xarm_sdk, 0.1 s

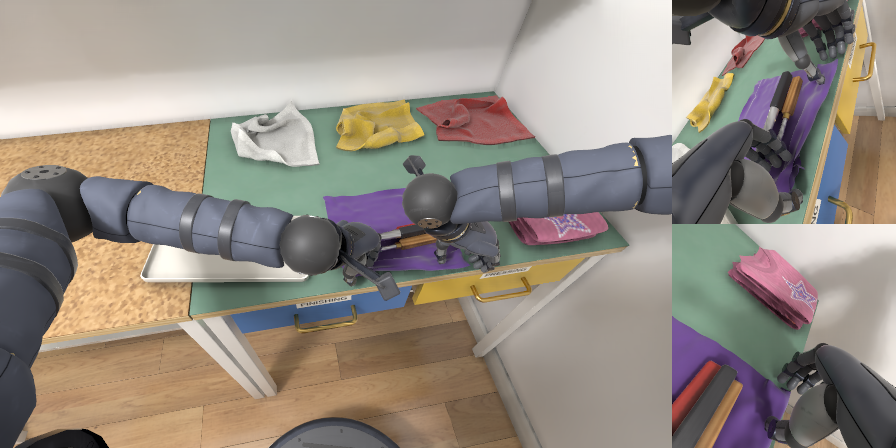R 475 -193 824, 0 -1 -100, 28 -96 1, 42, tips 15 18 124, 21 75 125, 4 75 125, -12 76 122, -28 78 109. L 428 -11 824, 1 -1 -100, -86 51 -1, 36, tips 15 -22 125, 21 -72 125, 4 -72 125, -13 -73 121, -28 -74 109. Base. Head 5 52. Camera 125 6 1344, 61 5 -79, 9 -100 0
right.set_servo_cartesian([474.9, -192.6, 824.4, 179.3, -0.1, 16.4])
right.set_gripper_position(373)
right.move_thumb(14.7, 18.3, 124.1)
right.move_index(21.3, 75.4, 125.2)
right.move_middle(4.0, 75.4, 125.2)
right.move_ring(-12.1, 75.9, 121.8)
right.move_little(-27.8, 77.9, 109.1)
left.set_servo_cartesian([428.3, -11.3, 824.5, -179.4, -0.4, -120.5])
left.set_gripper_position(317)
left.move_thumb(15.2, -21.6, 124.8)
left.move_index(21.2, -72.5, 125.5)
left.move_middle(3.9, -72.3, 125.3)
left.move_ring(-12.9, -73.3, 121.2)
left.move_little(-27.6, -74.3, 109.5)
base.move(0.0, 0.0, 0.0)
head.move(4.9, 51.9)

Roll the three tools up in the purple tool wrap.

right.set_servo_cartesian([475.0, -192.5, 820.1, 179.3, -0.1, 16.4])
right.move_thumb(14.8, 18.1, 124.1)
right.move_index(21.3, 75.5, 125.1)
right.move_middle(4.0, 74.9, 124.6)
right.move_ring(-12.1, 75.5, 121.7)
right.move_little(-27.0, 77.3, 109.1)
left.set_servo_cartesian([428.4, -10.6, 819.8, -179.3, -0.1, -120.6])
left.set_gripper_position(315)
left.move_thumb(15.5, -21.5, 124.8)
left.move_index(21.5, -71.9, 125.5)
left.move_middle(3.9, -72.3, 125.6)
left.move_ring(-12.8, -73.3, 121.2)
left.move_little(-28.1, -74.1, 109.5)
base.move(-0.1, 0.0, 0.0)
